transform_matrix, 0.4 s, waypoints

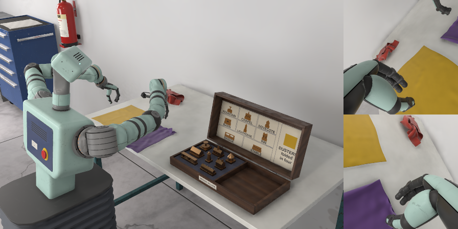R 628 89 83, -18 -9 -98, 88 42 -21, 30, tips 12 18 104, 18 61 105, 3 60 105. L 500 335 140, 0 0 -100, -100 1 0, 20, tips 13 -23 104, 18 -55 105, 3 -56 105. Base. Camera -497 -1288 953, 59 68 -43, 75 -66 -3
right matrix: -0.430 0.884 -0.184 0.628 0.903 0.419 -0.092 0.089 -0.005 -0.206 -0.979 0.083; gripper: 0.030; thumb: 0.012 0.018 0.104; index: 0.018 0.061 0.105; middle: 0.003 0.060 0.105
left matrix: -0.011 -1.000 0.001 0.500 -1.000 0.011 -0.002 0.335 0.002 -0.001 -1.000 0.140; gripper: 0.020; thumb: 0.013 -0.023 0.104; index: 0.018 -0.055 0.105; middle: 0.003 -0.056 0.105
base: 0.000 0.000 0.000

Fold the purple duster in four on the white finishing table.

right matrix: -0.442 0.879 -0.177 0.624 0.897 0.432 -0.094 0.088 -0.006 -0.200 -0.980 0.090; thumb: 0.013 0.018 0.104
left thumb: 0.013 -0.022 0.104; index: 0.018 -0.056 0.105; middle: 0.003 -0.055 0.104
base: -0.001 0.000 0.000
